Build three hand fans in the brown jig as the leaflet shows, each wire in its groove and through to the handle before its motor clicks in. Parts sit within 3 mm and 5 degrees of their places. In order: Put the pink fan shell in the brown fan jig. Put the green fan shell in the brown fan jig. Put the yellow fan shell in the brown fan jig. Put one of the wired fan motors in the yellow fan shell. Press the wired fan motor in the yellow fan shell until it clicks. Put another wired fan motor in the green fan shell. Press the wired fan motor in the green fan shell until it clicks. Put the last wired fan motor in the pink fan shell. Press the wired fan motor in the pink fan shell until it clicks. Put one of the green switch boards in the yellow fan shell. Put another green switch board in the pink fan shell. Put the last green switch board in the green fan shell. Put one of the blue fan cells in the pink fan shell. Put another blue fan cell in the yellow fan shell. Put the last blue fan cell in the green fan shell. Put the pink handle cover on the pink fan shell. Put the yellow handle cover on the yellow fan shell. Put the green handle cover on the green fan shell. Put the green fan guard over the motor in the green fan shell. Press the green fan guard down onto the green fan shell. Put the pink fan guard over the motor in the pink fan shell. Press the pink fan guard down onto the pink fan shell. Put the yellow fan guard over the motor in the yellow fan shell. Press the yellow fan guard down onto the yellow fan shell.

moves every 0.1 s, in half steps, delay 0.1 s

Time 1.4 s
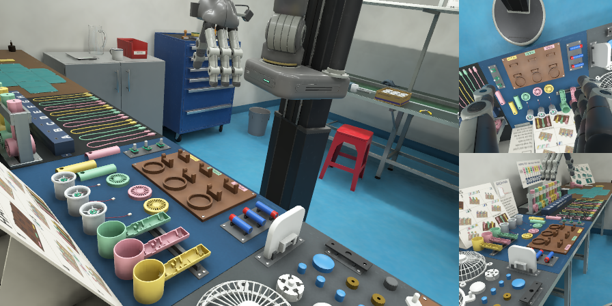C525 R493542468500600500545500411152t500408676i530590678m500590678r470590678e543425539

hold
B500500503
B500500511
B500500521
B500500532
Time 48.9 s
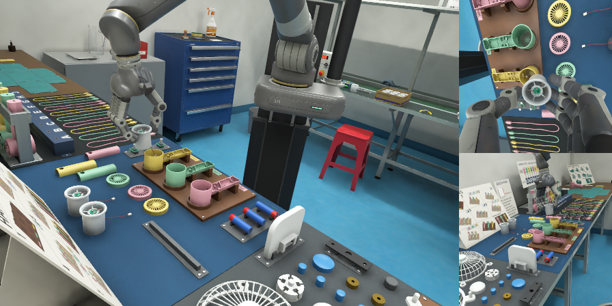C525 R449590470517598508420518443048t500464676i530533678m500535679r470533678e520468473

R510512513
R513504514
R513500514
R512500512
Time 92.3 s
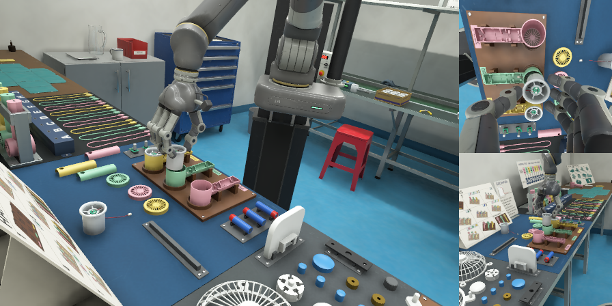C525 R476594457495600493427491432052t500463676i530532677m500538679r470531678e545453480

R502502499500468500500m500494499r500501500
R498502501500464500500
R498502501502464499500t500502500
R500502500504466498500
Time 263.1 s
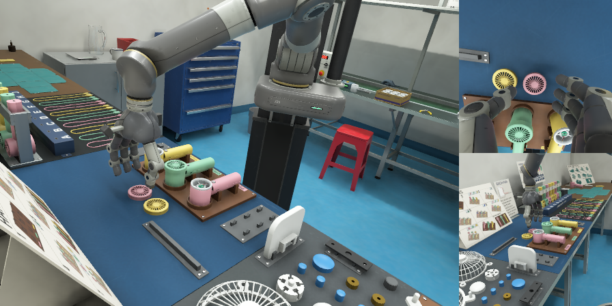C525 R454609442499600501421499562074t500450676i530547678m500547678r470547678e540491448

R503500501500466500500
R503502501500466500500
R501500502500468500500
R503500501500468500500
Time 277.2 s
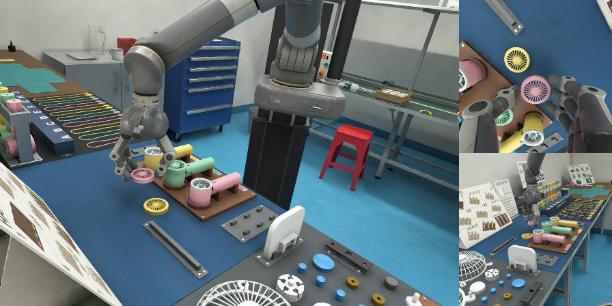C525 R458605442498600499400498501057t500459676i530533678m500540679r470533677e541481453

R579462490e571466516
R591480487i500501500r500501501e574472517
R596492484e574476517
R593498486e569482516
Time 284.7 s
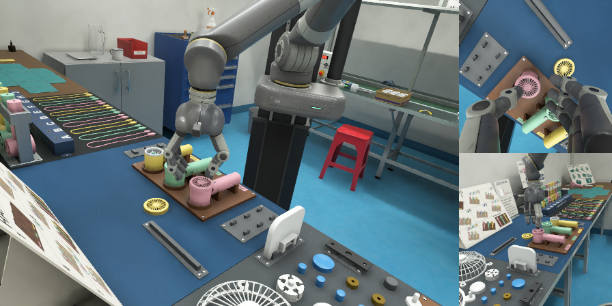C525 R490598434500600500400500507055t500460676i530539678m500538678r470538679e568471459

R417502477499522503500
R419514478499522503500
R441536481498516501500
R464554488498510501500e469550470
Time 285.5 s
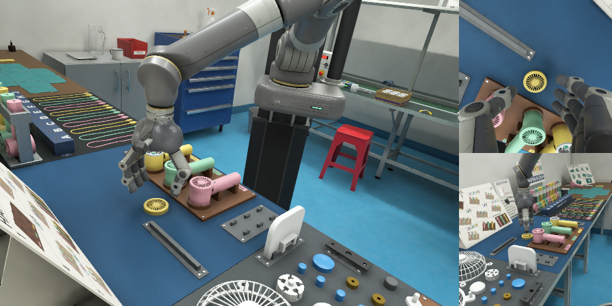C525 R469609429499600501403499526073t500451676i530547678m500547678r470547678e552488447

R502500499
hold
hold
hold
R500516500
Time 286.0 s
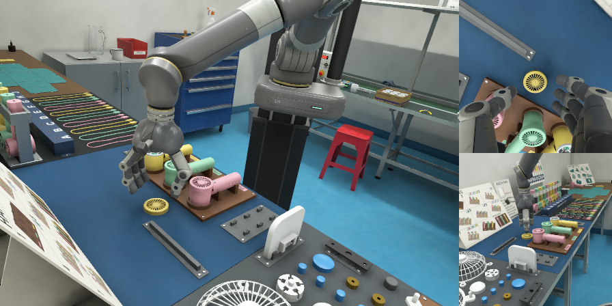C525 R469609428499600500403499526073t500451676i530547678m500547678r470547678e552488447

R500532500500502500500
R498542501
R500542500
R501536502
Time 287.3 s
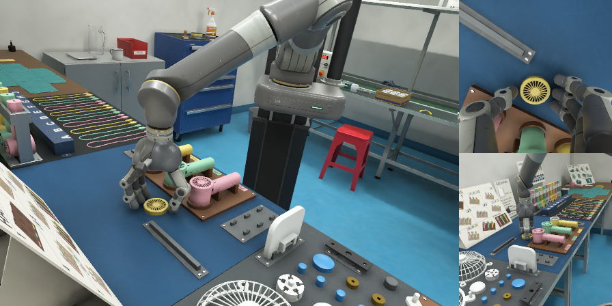C525 R469621429499600500404499526067t500453676i530543678m500543678r470544678e549495445

Rt500505500i500495500r500495500
Rt500505500m500497500r500496500
Rt500502500i500499500m500499500r500499500
Rt500505499i500498499m500497499r500497499
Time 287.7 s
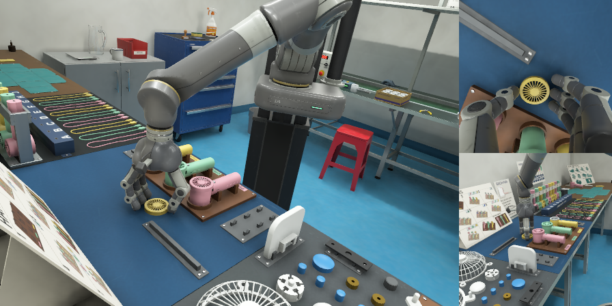C525 R469621428499600500404499526059t500456676i530538678m500539678r470539678e549495445

Rt500508498i500497499m500496499r500496499
R500492500
R500474500t500507499i500497500m500496500
R499454503m500494500r500498500
R499440507m500492499e515468513
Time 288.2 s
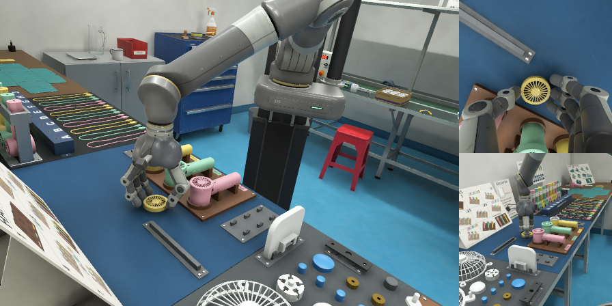C525 R469617428499600500404499526057t500460675i530535677m500540678r470536677e549493445

R495434518i500498500r500498500
R493434528t500504500i500499500m500493499
R488440545t500503500m500494499r500500501
R484452560t500502500i500501500m500495499r500501500
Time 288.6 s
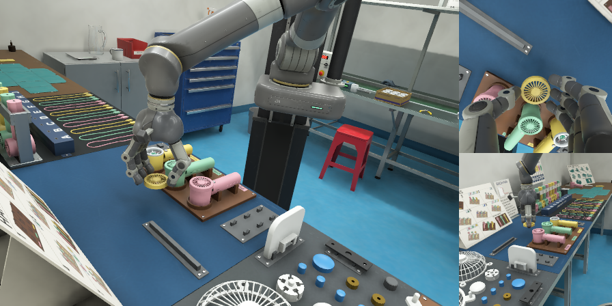C525 R468602433498600500404498526056t500460675i530533677m500539678r470534677e552484449

R479468574502500499500t500501500
R475482584i500502501r500501500
R476492591t500501500m500496500e473478522
R477498592e469482519
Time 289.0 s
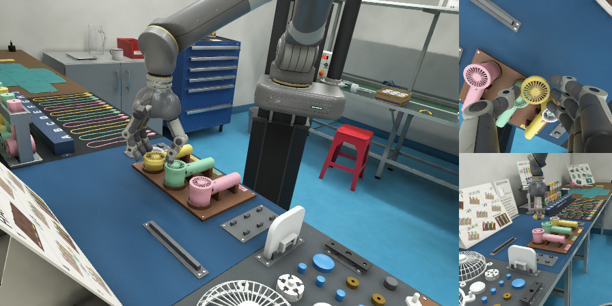C525 R463596451498600500404498526057t500459676i530535678m500539678r470535678e548475456

R478500590m500496500e465482520
R478500585e465484520
R481498568m500496499r500501500e471490518
R487498548
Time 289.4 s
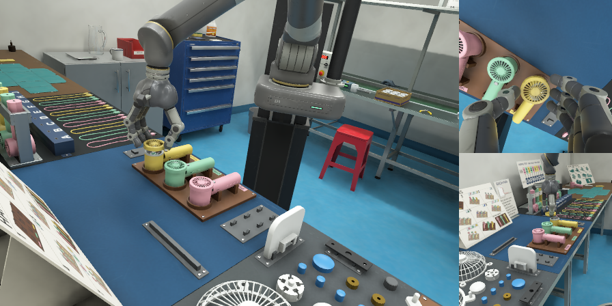C525 R458596470499600500404499526057t500459676i530536678m500539679r470535678e541471461

R495500527
R498500510
Rm500495499
Rt500503500r500499500
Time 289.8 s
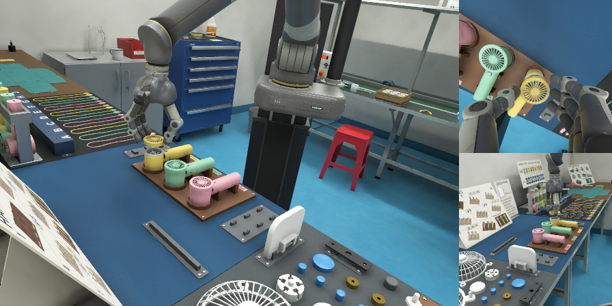C525 R457596475499600500404499526057t500458676i530536678m500539678r470536678e538470463

hold
Ri500499500
hold
Rm500496500
Rt500502500r500501500
R500508500i500501500m500497500
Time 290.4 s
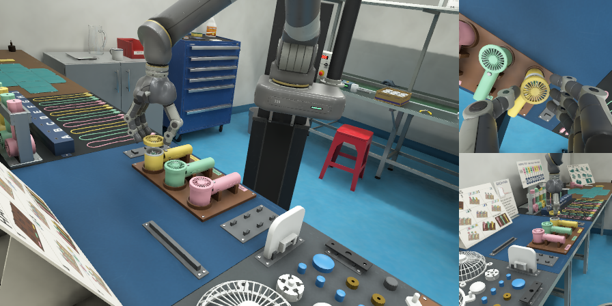C525 R457596475499600500404499526057t500458676i530535678m500538678r470535678e538470463

R502522499503500497500
R502530499
R500530500
R501526502t500502499
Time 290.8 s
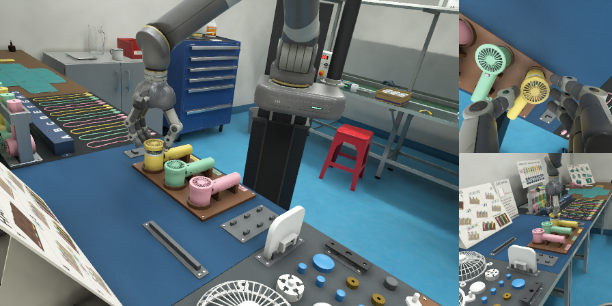C525 R457600475500600502404500526057t500458676i530536678m500538679r470536678e536473461

R501518502
R502512499
Rm500496499
R500500500t500504500i500499500m500495499r500499500
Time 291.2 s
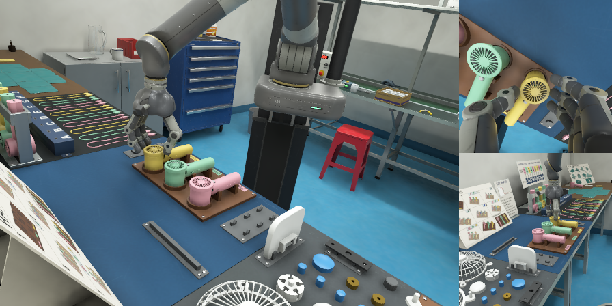C525 R457605475500600502404500526057t500458676i530536678m500538679r470536678e534475460

Rt500505500
Ri500498500m500495499r500498500
Rt500503500i500499500m500497500r500499500
Rt500499500i500501500m500499500r500501500
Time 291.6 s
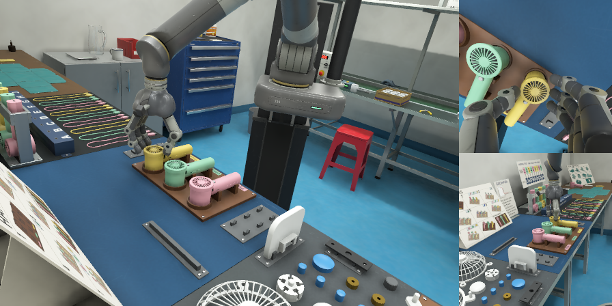C525 R457605475500600502404500526056t500459676i530534678m500538678r470535678e534475460

Rt500498500i500503500m500501500r500503500
Rt500496500i500505500m500503500r500505500
Rt500495500i500505500m500504500r500505500
Ri500504500m500504500r500504500
Rt500498500i500505500r500505500
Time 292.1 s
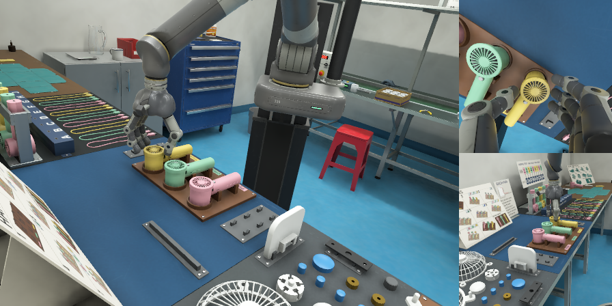C525 R457605475500600502404500526063t500455676i530539678m500541679r470539678e534475460

hold
R500494500
R500486500
R501482502
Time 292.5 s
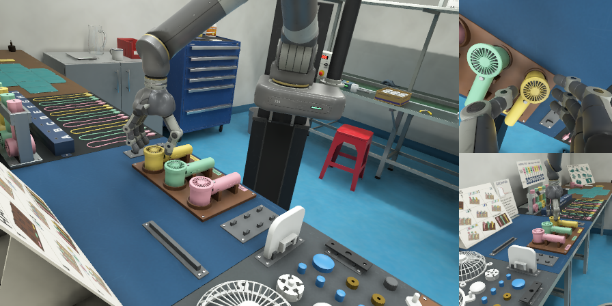C525 R457604475500600502404500526066t500454676i530543678m500543679r470543678e534475460

R499484503497500499500
R496488502496500500500
hold
hold
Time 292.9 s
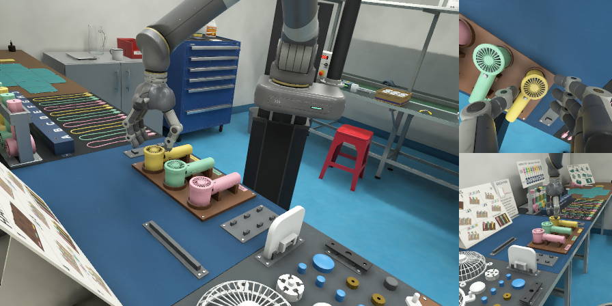C525 R457600475500600500404500526066t500454676i530543678m500543679r470543678e534472462

hold
hold
Rt500505499i500496500m500495499r500496500
Rt500512499i500488500m500488499r500488500
Rt500512500i500488500m500488500
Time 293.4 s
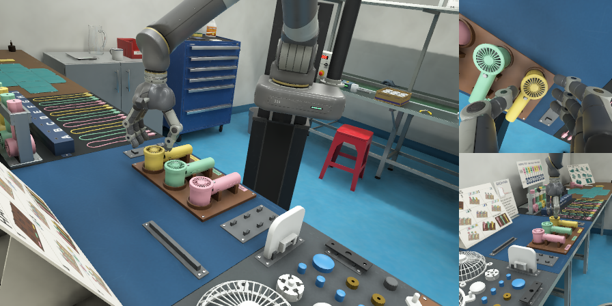C525 R457601475500600500404500526066t500454676i530543678m500543678r470543678e534472462

Rt500512500i500488500m500488500r500488500
Rt500511500i500495500m500495500r500495500
Rt500505500i500495500m500495500r500495500
Rt500505500i500496500m500496500r500496500
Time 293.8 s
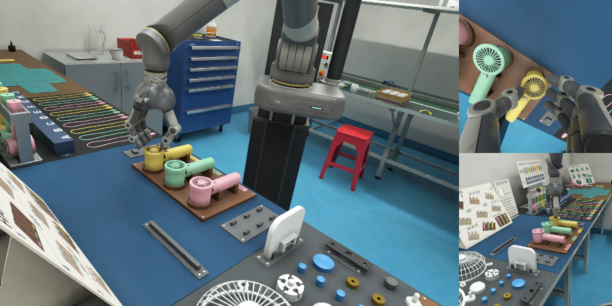C525 R457601475500600500404500526039t500467676i530530678m500530678r470530678e534472462

Rt500507498i500494499m500495499r500495499
Rt500502500i500498500m500498500r500498500
Rt500508498i500495499m500496499r500496499
Rt500498501i500501501m500500501r500500501
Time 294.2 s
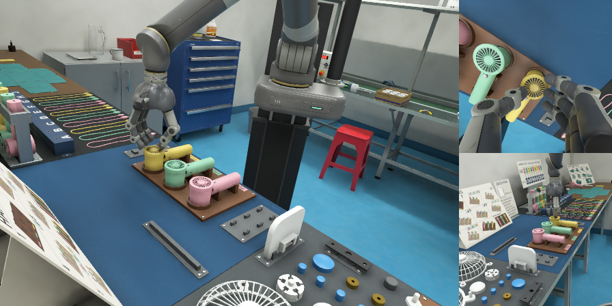C525 R457601475500600500404500526026t500475675i530524678m500525678r470525677e534472462

Rt500498501
Ri500502500
Ri500501500
hold
R500502500
R500508500
R500514500
R500518500
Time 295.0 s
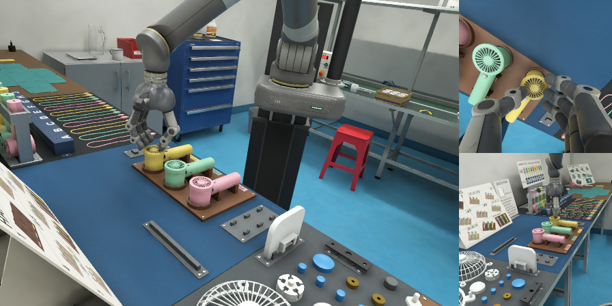C525 R457601475500600500404500526030t500472676i530525678m500526679r470526678e534472462

R502520499
R502526499m500501500
R500530500
R502530499
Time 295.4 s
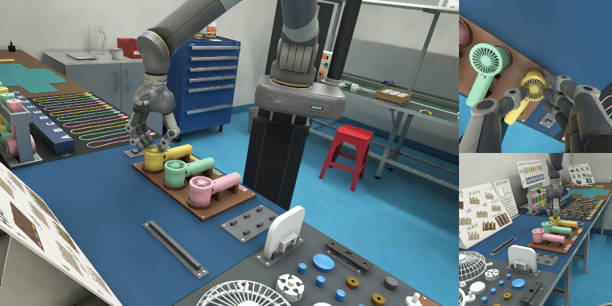C525 R457603475500600499404500526030t500472675i530525678m500525677r470526678e533473462

R502526499m500502501r500499499
R502514499t500504499i500497499m500499501r500497499
R502498499t500510497i500494498m500496500r500494498e513502494
R502486499t500514496i500492498m500493499r500492498
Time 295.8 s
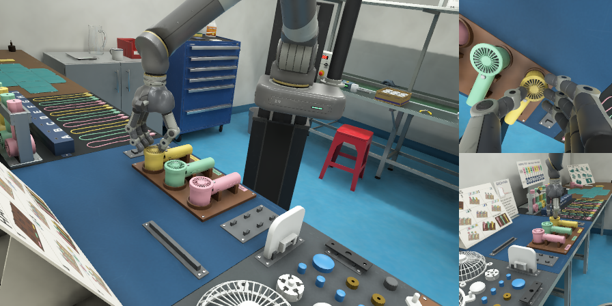C525 R457603475501600499404501526030t500472675i530525678m500526677r470525678e533473462

R500476500t500498502i500502501m500500501r500502501
R501480502t500493503m500503501
hold
hold
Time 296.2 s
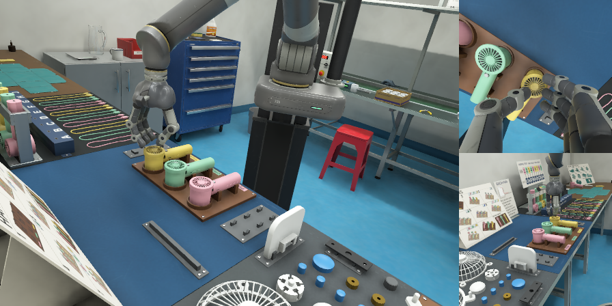C525 R457599475500600500403500526023t500477675i530523678m500523678r470523678e535471462

hold
R500484500t500496500i500504500m500504500r500504500
R500466500t500488500i500512500m500512500r500512500
R504448505t500480500i500520500m500520500r500520500
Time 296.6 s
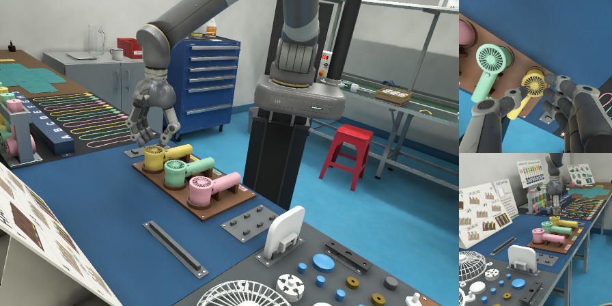C525 R457598475500600500404500526031t500472676i530525678m500526678r470526678e536471463

R509436509
R516430515
R520428519m500504500
R522432523e539464532
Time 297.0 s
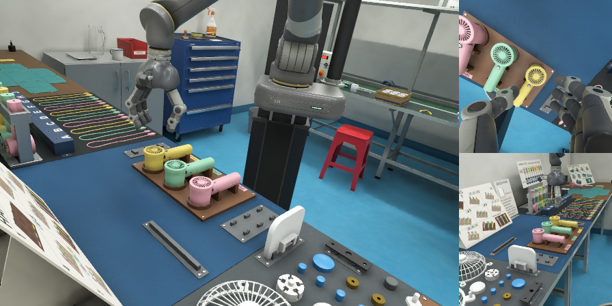C525 R458586477500600499404500526064t500456676i530543678m500543678r470543678e542462469

R522440523
R516454515
R511472510
R504488505
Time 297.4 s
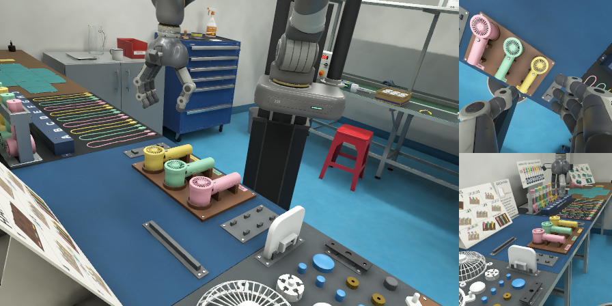C525 R463571482499600499404500526069t500453676i530545678m500545678r470545678e550455476

R501496502
hold
R500500500
hold
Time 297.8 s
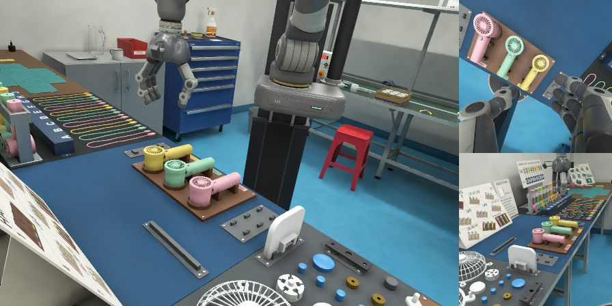C525 R464569483500600500404500526069t500453676i530545678m500545678r470545678e551454477

hold
hold
hold
hold
